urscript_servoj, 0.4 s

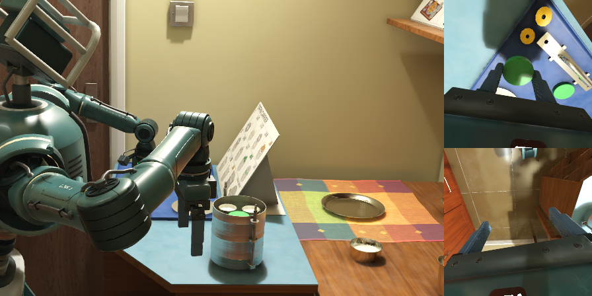R joints 121 68 -101 128 -70 97 -120, 332 -259 275, 1 1 -100, 0 100 1, 110. L joints 85 88 -104 107 84 -72 37, 355 456 61, 0 0 -100, -29 96 0, 54. Torso joints 376. Base. Camera 91 -1306 797, 26 92 -31, 97 -26 5
servoj([2.1201, 1.1837, -1.7637, 2.2312, -1.2154, 1.6869, -2.0925]) # right
rq_move(0) # right
servoj([1.4894, 1.5301, -1.8204, 1.8748, 1.4649, -1.2556, 0.6518]) # left
rq_move(129) # left
set_torso([0.376])
set_base([0.000, 0.000, 0.0000])

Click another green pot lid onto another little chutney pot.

servoj([2.1188, 1.1840, -1.7629, 2.2315, -1.2161, 1.6868, -2.0925]) # right
servoj([1.6510, 1.3285, -1.8059, 1.8826, 1.5419, -1.4174, 0.8426]) # left
rq_move(152) # left
set_base([0.000, 0.000, -0.0001])
